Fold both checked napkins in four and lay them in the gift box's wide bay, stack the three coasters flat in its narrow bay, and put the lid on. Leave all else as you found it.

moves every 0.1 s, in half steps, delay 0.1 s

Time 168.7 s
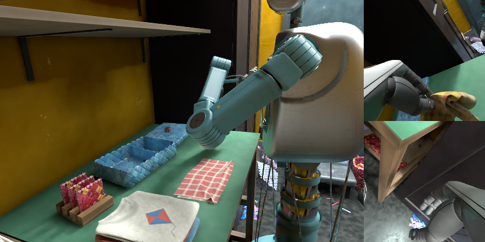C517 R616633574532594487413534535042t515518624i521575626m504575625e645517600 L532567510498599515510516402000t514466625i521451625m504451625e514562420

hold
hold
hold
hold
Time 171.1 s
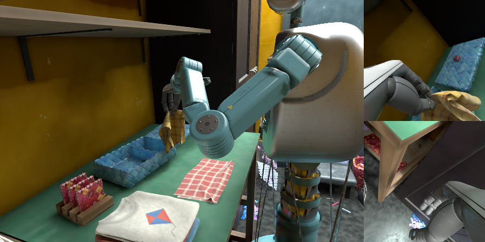C517 R616633574532594487413534535042t515518624i521575626m504575625e645517600 L480563479486598516563522425000t514466625i521451625m504451625e516554389

L407492445504468504500
L407492447502468502500
L407494449502470502500
L407498463502472502500
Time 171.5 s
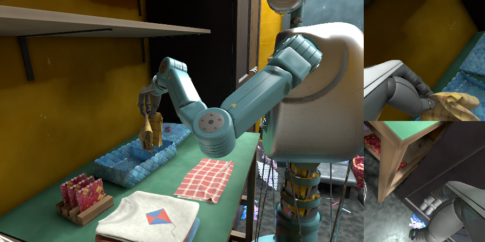C517 R616633574532594487413534535042t515518624i521575626m504575625e645517600 L460562467481597515578524442000t514466625i521451625m504451625e516552386

L406502479502476504500
L410508507502486502500
L420516527500494502500
L436516535
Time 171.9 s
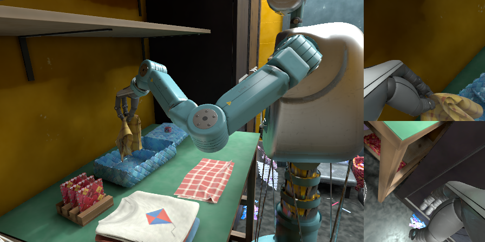C517 R616633574532594487413534535042t515518624i521575626m504575625e645517600 L441563467479597513584525451000t514466625i521451625m504451625e512551394

L452512531
L474506520
L492504508
hold
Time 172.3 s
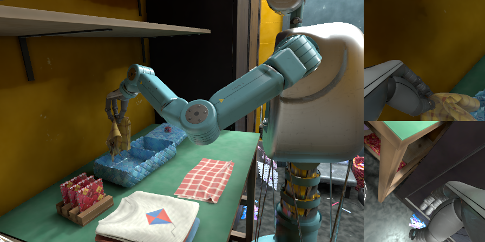C517 R616633574532594487413534535042t515518624i521575626m504575625e645517600 L434565471478597513584526451000t514466625i521451625m504451625e509550400

L500500500
hold
hold
hold
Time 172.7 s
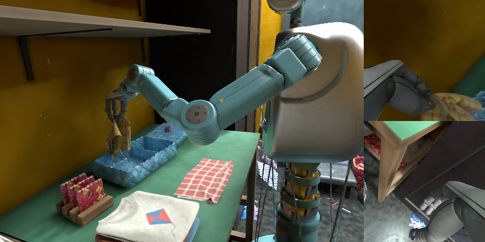C517 R616633574532594487413534535042t515518624i521575626m504575625e645517600 L434565471478597513583526451000t514466625i521451625m504451625e509550400

hold
hold
hold
hold
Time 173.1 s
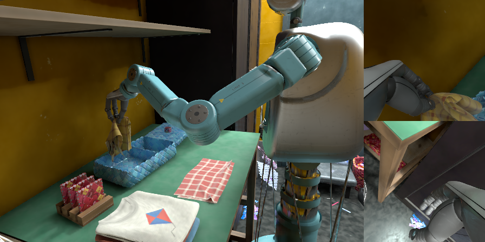C517 R616633574532594487413534535042t515518624i521575626m504575625e645517600 L434565471478597513583526451000t514466625i521451625m504451625e509550400

hold
hold
hold
hold
hold
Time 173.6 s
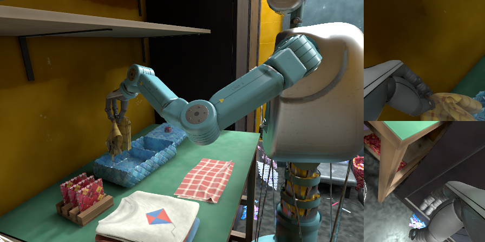C517 R616633574532594487413534535042t515518624i521575626m504575625e645517600 L434565471478597513583526451000t514466625i521451625m504451625e509550400

L496524502498500498500
L494550504498500496500
L492566506498500494500
L494570504498500494500
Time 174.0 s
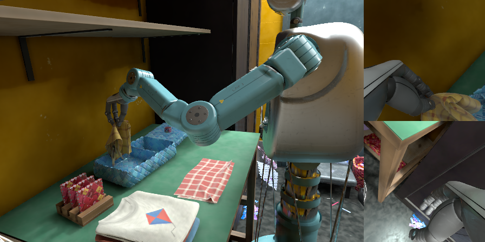C517 R616633574532594487413534535042t515518624i521575626m504575625e645517600 L434572471480597512584524451000t514466625i521451625m504451625e510553402

L502570498
L512566492498500500500
L526558484502500506500
L538552479506500512500
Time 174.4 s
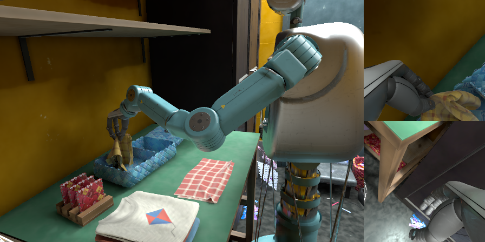C517 R616633574532594487413534535042t515518624i521575626m504575625e645517600 L435586471481598511584522451000t514466625i521451625m504451625e515558400

L544546473510500514500e549532443
L544544473510500516500
L542542475510500516500
L540540477510500516500
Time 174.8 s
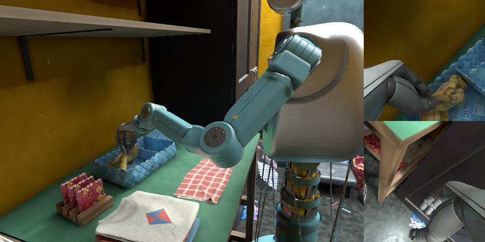C517 R616633574532594487413534535042t515518624i521575626m504575625e645517600 L444596465471594517581534453000t514466625i521451625m504451625e526566389

L538534479510500516500
L532530480510500516500
L520518488506500510500
hold
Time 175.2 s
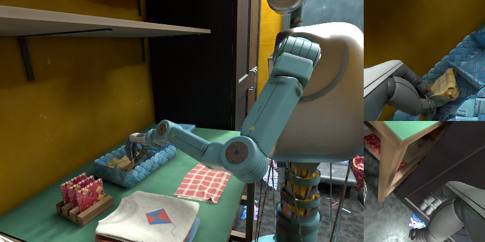C517 R616633574532594487413534535042t515518624i521575626m504575625e645517600 L451602461460589523577546455000t514466625i521451625m504451625e537571384

L500502500
hold
hold
hold
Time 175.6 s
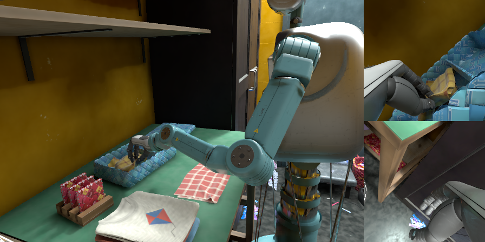C517 R616633574532594487413534535042t515518624i521575626m504575625e645517600 L451603461460588523576547455000t514466625i521451625m504451625e537571384

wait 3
L504500498
L510496494t501494498i500499500m500496500
L512488492500500498500t501507500i500485502m500485501
L510474494498500496500t501515500i500476501m500481500
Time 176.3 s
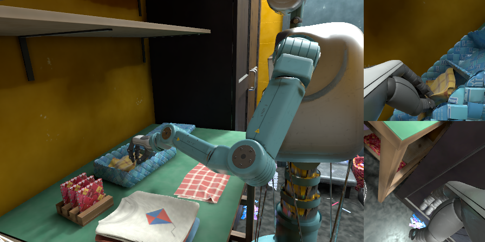C517 R616633574532594487413534535042t515518624i521575626m504575625e645517600 L453601460460589523577546455003t515465624i522448626m504446625e538571383

L508454494494500492500t501518500i499479500m500479500
L502440496490500486500t500512500i499486499
L480450502484500474500
L458470507480500466500t500501500
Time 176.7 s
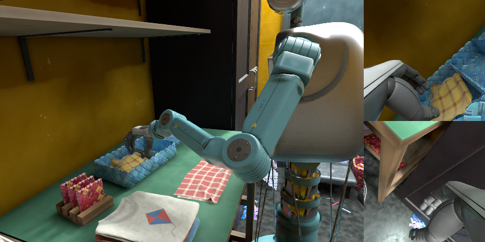C517 R616633574532594487413534535042t515518624i521575626m504575625e645517600 L453592459470594517581534453041t515482625i521426626m504426625e530564381

L446488511481500464500
L452498513482500470500
L472500510488500482500
hold
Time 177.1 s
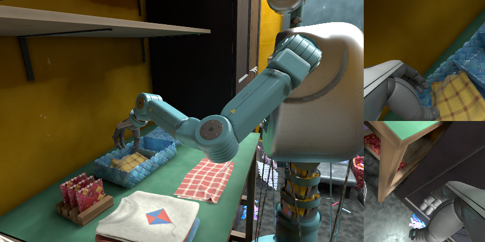C517 R616633574532594487413534535042t515518624i521575626m504575625e645517600 L444591461491599505586510450042t515482625i521425626m504425625e517557392

L498500498
L500500498
L500506500500500500500
L498530502498500494500
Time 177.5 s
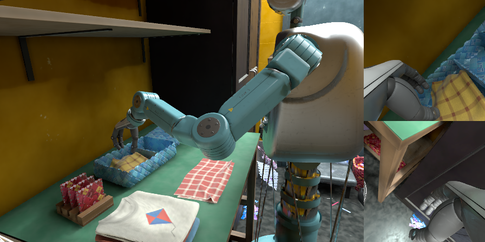C517 R616633574532594487413534535042t515518624i521575626m504575625e645517600 L444591461491599505586510450042t515482625i521425626m504425625e517557393

L496556502494500488500
L496568504492500488500
L496566504494500492500
L498560500496500496500
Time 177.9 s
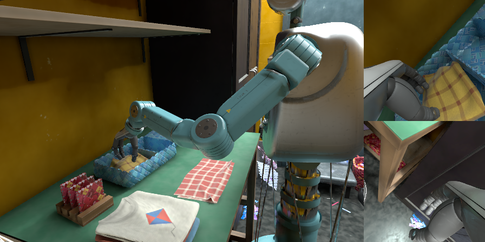C517 R616633574532594487413534535042t515518624i521575626m504575625e645517600 L443604461499600501586501450042t515482625i521425626m504425625e516559398

L500550498
L500530498
L500510500500500500500
hold
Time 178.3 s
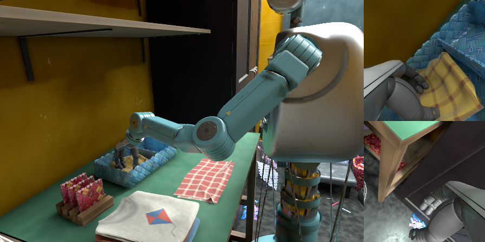C517 R616633574532594487413534535042t515518624i521575626m504575625e645517600 L443610461500600500586500450042t515482625i521425626m504425625e517561399

Li501499500
L500496500
L502476500
L506456504
L518454520
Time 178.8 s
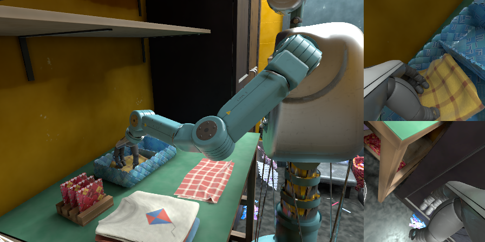C517 R616633574532594487413534535042t515518624i521575626m504575625e645517600 L444606461500600500586500450042t515482625i522424626m504425625e517560398

L531466536
L539486547e500504512
L537506545
L524524530
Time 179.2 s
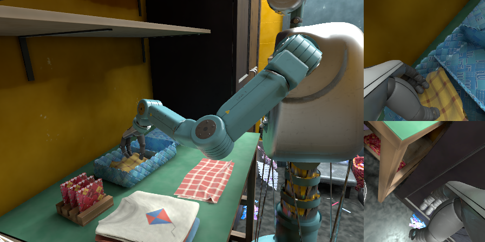C517 R616633574532594487413534535042t515518624i521575626m504575625e645517600 L451602470500600500586500450042t515482625i522424626m504425625e517561401

L512538514
L504542504
L502538502
L500524500
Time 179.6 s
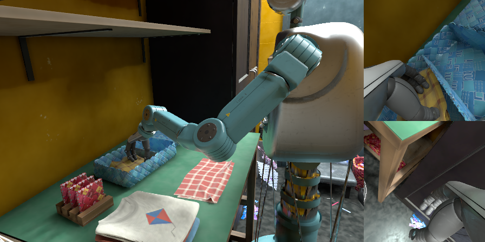C517 R616633574532594487413534535042t515518624i521575626m504575625e645517600 L453610472500600500586500450042t515482625i522424626m504425625e519564402

hold
L500504498i499500500
hold
L500500498
L500478498i500501500
L498448500m501499500
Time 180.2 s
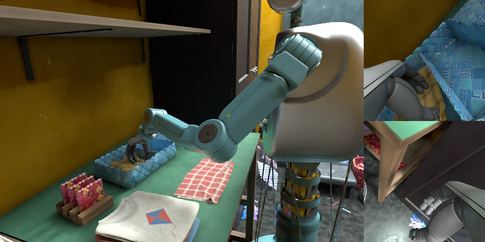C517 R616633574532594487413534535042t515518624i521575626m504575625e645517600 L453610472500600500586500450042t515481625i521424626m504425625e519564402

L496418502
L502406500500502500500
L520414492500512500500
L540438483500526498500i500499500m499500500
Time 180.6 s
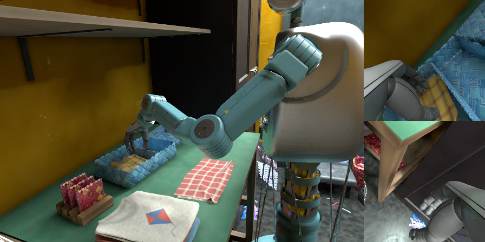C517 R616633574532594487413534535042t515518624i521575626m504575625e645517600 L453593472499600500586500448042t515482625i521425626m505424625e515559400

L564476471500542498500
L585506463500552500500
L595522461500558500500
L597526461500560498500
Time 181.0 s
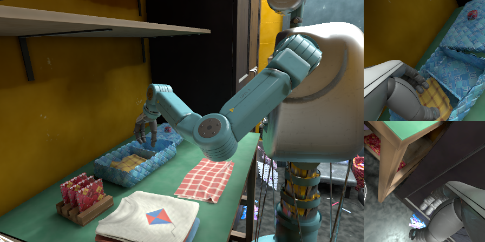C517 R616633574532594487413534535042t515518624i521575626m504575625e645517600 L468589466499600500566501425042t515482625i521424626m504424625e521557384

L597526459500560498500
L597526459500560498500
L595526459500560498500
L595526459502560498500
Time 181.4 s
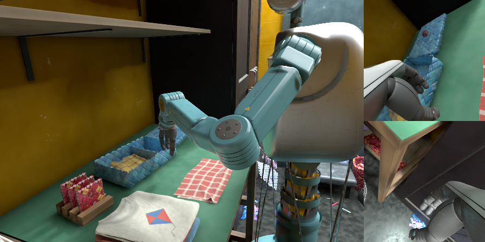C517 R616633574532594487413534535042t515518624i521575626m504575625e645517600 L488595458499600500528500404042t515482625i521424626m504424625e528552370

L597526459502560498500
L597526461500558498500
L591526461500556498500
L585524463500552498500
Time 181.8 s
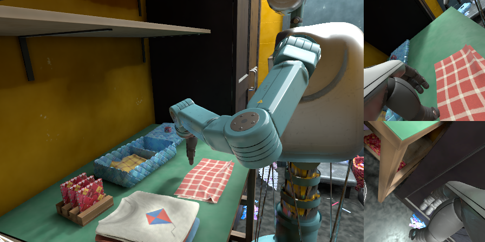C517 R616633574532594487413534535042t515518624i521575626m504575625e645517600 L508600449499600500486500401042t515482625i521424626m504424625e534545362

L566518471500542498500
L546514481500530498500
L524508490500516498500
hold
